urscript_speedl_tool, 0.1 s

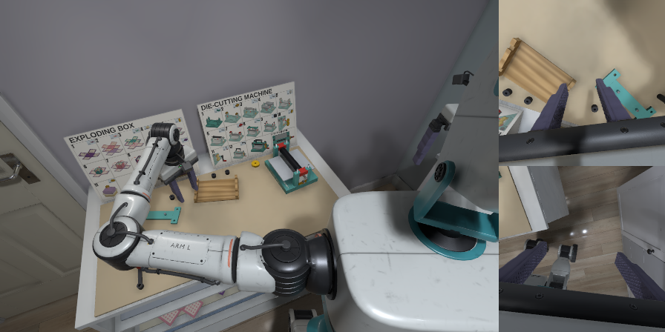R 511 528 499, 0 100 0, 100 0 -1, 128. L -250 682 531, 0 100 1, -64 1 -77, 53. Base. Camera 784, -4 73 69, 100 6 0

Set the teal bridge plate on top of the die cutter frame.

speedl(in_tool([0.000, 0.000, 0.000, 0.00, 0.00, 0.00]), a=5) # right
rq_move(0) # right
speedl(in_tool([-0.096, 0.106, 0.027, -0.08, 0.06, -0.64]), a=5) # left
rq_move(150) # left
set_base([0.000, 0.000, 0.00])
